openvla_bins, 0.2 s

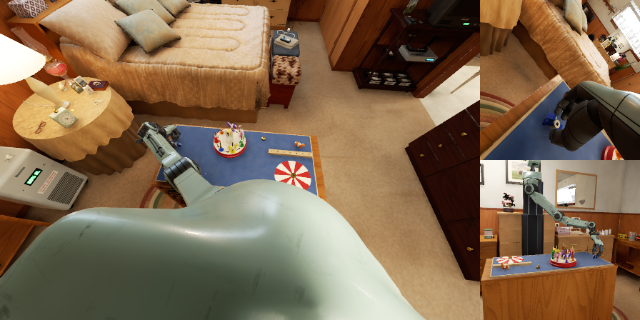R -401 -108 993, 19 52 83, -7 -84 54, 31, tips 19 31 149, 30 81 150, 8 81 150, -13 48 79. Base. Head 21 62. Camera 1636, 0 -48 -88

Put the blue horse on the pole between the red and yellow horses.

128 131 133 128 128 128 69 128 128 128 128 128 128 128 128 128 128 128 128 128 128 128 128 128
